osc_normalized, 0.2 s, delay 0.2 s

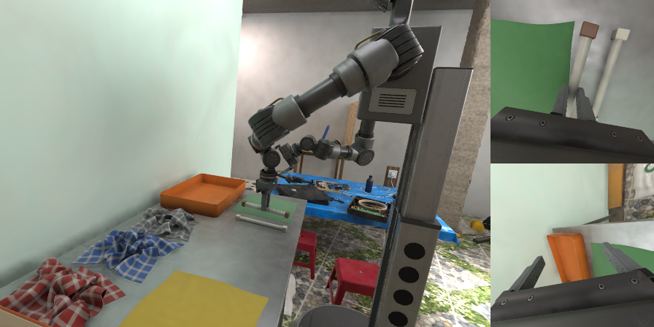R 487 -212 167, 77 0 -64, -64 -6 -77, 110. L 421 98 52, 0 -1 -100, 9 100 0, 16. Base. Camera 143 1082 452, 35 -91 -21, -92 -38 8

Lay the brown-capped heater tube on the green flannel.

[0.000, 0.000, 0.000, 0.000, 0.000, 0.000, -1.00, 0.026, -0.057, 0.003, 0.001, 0.000, -0.164, 0.73, 0.000, 0.000, 0.000]
